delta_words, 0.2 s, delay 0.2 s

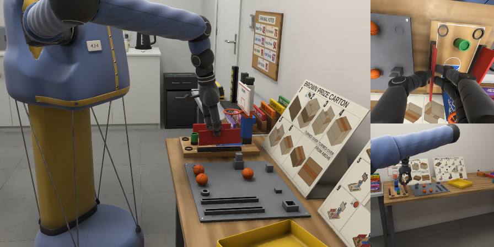R 116 441 1288, 21 98 6, -14 -4 99, 0, tips 0 -10 176, 15 12 178, -15 12 178. Base. Camera 534, 1 31 95, 100 -2 0

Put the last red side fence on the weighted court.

R right 1 down 7 near 2 tipaway 1 tipright 1t500520490i500484493m500482492 B500500500
